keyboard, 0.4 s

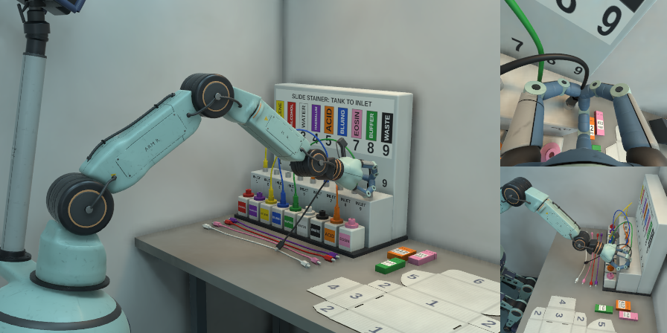R 349 410 1730, 79 31 54, 56 2 -83, 0, tips 0 -11 131, 1 -1 131, -7 5 131. Base. Camera 610, 0 21 98, 100 0 0

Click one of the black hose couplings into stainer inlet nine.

> f13 s1 k2 j3 z15 thumb 0 1 1 index 0 -1 2 middle 1 0 1
